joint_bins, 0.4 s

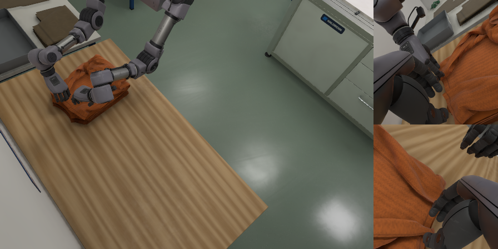R joints 42 -18 51 17 -87 -77, 584 -18 115, -1 -11 -99, 3 99 -11, 27, tips 15 26 124, 22 67 125, 5 68 125, -13 67 122, -33 69 109. L joints 31 1 84 47 -102 -69, 561 141 189, 5 -14 -99, -9 98 -15, 26, tips 15 -26 124, 22 -68 125, 5 -67 125, -13 -68 122, -32 -68 109. Torso joints 559. Base. Camera 1012 896 1362, -50 -24 -84, -63 76 16

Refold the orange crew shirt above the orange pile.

104 138 188 148 97 133 70 128 128 128 128 128 128 128 128 128 128 128 128 128 128 128 128 128 128 128 128 128 70 128 128 128 128 128 128 128 128 128 128 128 128 128 128 128 128 128 128 128
